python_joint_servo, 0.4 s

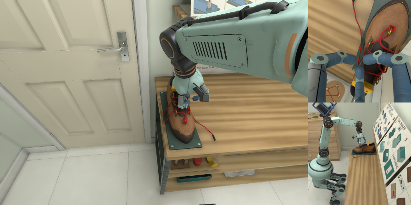R joints -18 -2 98 -26 71 -51, 444 38 943, 13 -31 -94, 24 93 -28, 15, tips 0 -15 133, 13 8 133, -13 8 133. Torso joints 60. Base. Head -5 46. Camera 91 203 1305, 70 -6 -72, -8 -100 0
arm.servo_j([-0.316, -0.030, 1.717, -0.446, 1.232, -0.890])
arm.gripper.move(0.015)
arm.move_thumb(0.000, -0.015, 0.133)
arm.move_index(0.013, 0.008, 0.133)
arm.move_middle(-0.013, 0.008, 0.133)
torso.move(0.060)
base.move(0.000, 0.000, 0.000)
head.move(-0.082, 0.799)

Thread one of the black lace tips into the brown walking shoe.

arm.servo_j([-0.034, 0.091, 1.493, 0.035, 1.443, -1.009])
arm.gripper.move(0.016)
head.move(-0.085, 0.799)
